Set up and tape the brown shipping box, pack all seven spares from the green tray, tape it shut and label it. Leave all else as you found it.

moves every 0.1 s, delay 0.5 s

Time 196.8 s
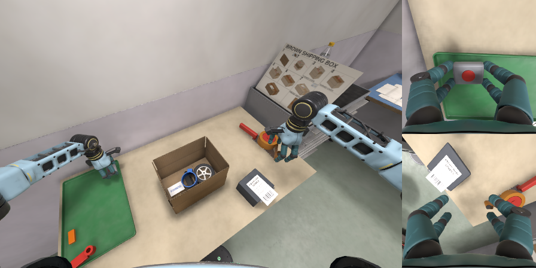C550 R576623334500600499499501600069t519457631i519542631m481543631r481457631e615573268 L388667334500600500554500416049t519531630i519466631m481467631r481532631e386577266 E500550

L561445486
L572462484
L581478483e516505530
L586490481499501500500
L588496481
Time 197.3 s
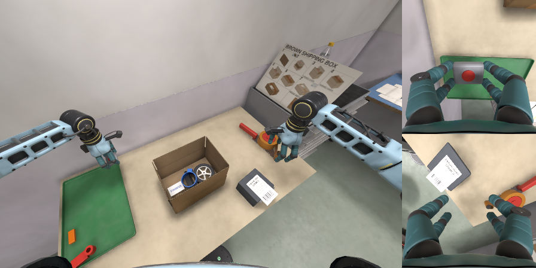C550 R576623334500600499499501600069t519457631i519542631m481543631r481457631e615573269 L405634331500600501553501415049t519531630i519466631m481467631r481532631e378565260 E500550

L589498480
L588500480
L581508482
L569519483
L543536486
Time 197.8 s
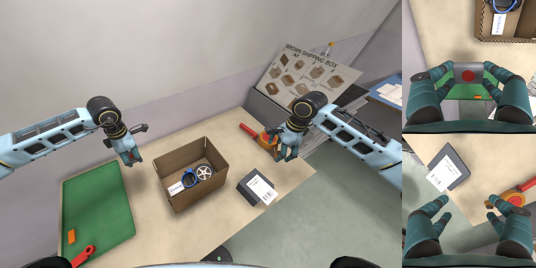C550 R576622334500600499499501600069t519457631i519542631m481543631r481457631e615573269 L437621325499600500553501415049t519531630i519466631m481467631r481532631e382565268 E500550

L517550489
L496560491
L485565492
L483565493
L485562494
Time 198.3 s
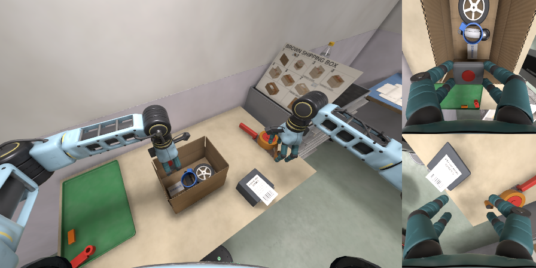C550 R576622334500600499499501600069t519457631i519542631m481543631r481457631e614573268 L472625317499600500552500415049t519531630i519466631m481467631r481532631e400572286 E500550

L490555496
L494548497
L497538499
L498529499
L498517499
